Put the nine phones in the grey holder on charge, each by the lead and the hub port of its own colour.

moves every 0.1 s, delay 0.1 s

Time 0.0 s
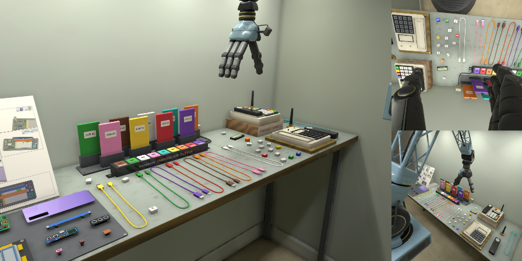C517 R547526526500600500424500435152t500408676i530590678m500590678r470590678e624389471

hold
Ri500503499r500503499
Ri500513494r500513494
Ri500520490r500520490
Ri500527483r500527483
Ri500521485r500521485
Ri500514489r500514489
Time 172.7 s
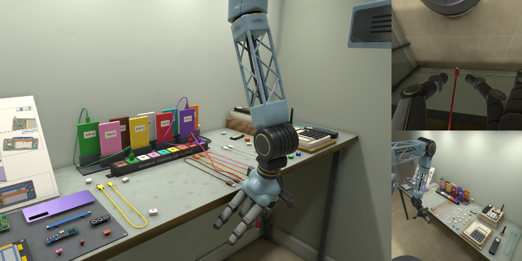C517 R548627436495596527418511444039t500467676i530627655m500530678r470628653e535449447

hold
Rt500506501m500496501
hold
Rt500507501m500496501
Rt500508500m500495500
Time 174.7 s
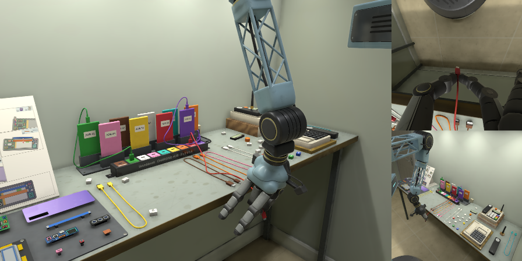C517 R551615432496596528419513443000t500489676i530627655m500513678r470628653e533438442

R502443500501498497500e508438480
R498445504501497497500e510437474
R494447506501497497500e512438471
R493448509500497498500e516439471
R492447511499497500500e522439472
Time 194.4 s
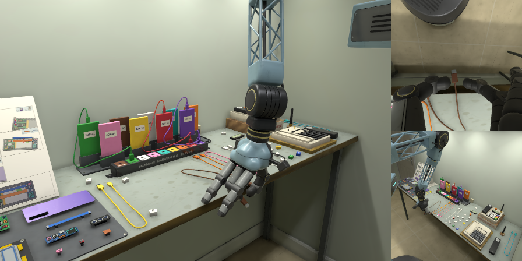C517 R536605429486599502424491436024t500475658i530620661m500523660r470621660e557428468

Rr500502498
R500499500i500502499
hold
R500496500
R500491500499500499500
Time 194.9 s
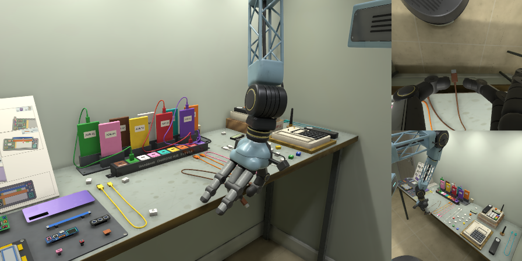C517 R536605430486599502424491436025t500475658i530625657m500523660r470624657e557428468

R500486501496499496500
R500484502492499491500i500502498e479466465
R497484503491500490500e469465451
R494485503491501492500
R495488503494501494500
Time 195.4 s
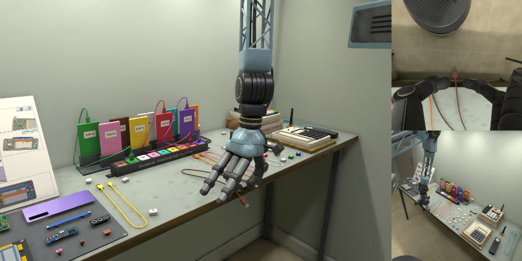C517 R536598430497600492423492436025t500475658i530623659m500523660r470624657e550416457

R497494503497500496500i500503497
hold
hold
R501500500
hold
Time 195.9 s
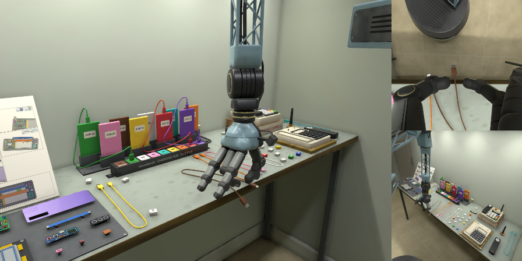C517 R535596431501599488423493437025t500475658i530622659m500523660r470625657e542411443

Rt500504504m500496501r500502498
hold
Rt500505504
Rt500503502m500496501
Rt500502502m500496501
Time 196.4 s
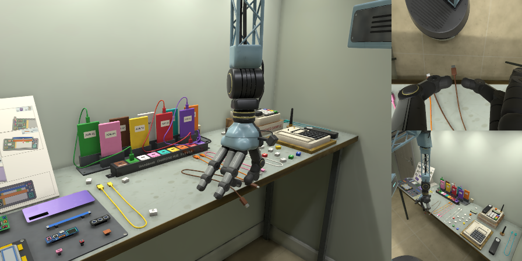C517 R535596431501599488423493437017t500479662i530622659m500519661r470626655e542411443

Rt500500501m500496501
Rt500500501m500496501
Rt500499501m500498501
Rm500499502
Rt500499501m500501502
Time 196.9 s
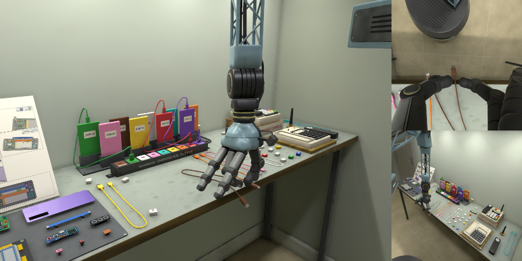C517 R535596431501599488423493437012t500479664i530622659m500514663r470626655e542411443

Rm500501502
Rt500500501m500502502
Rt500500501m500502502
R500503501498500500500m500502502
R500509503494501498500m500502502
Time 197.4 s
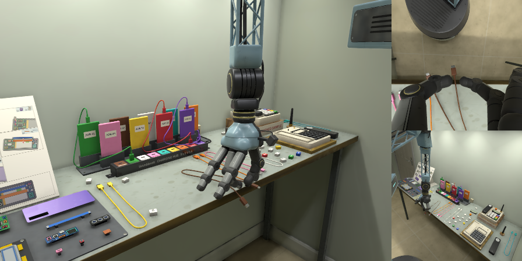C517 R535596431501599488423493437014t500479665i530622659m500517666r470626655e542411443

R498514506490501497500m500502502
R496517507487501496500m500502502
R496516508488501496500m500502502
R496513507493501498500m500502502
R496508505m500502502
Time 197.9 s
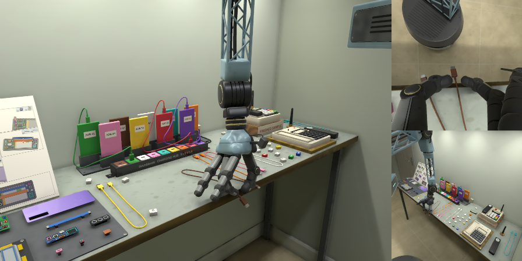C517 R534603434507595470421487440018t500479666i530622659m500520670r470626655e537421442

Rm500502502
R500501500500500500500t500499501m500502502
Rm500502502
Rt500497503m500502502
Rt500496505m500502502
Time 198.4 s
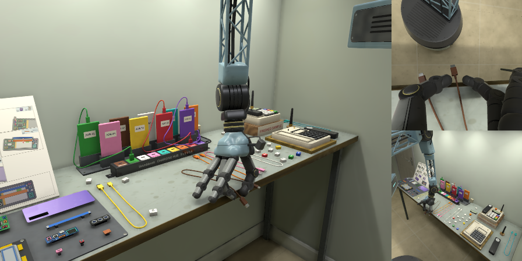C517 R533605434507595469421486440024t500476669i530622659m500524673r470626655e537424442

Rt500498505m500502502
Rt500503504m500496501
Rt500503503m500496501
Rt500504503m500496501
Rt500504502m500496501
Rt500505502m500496501
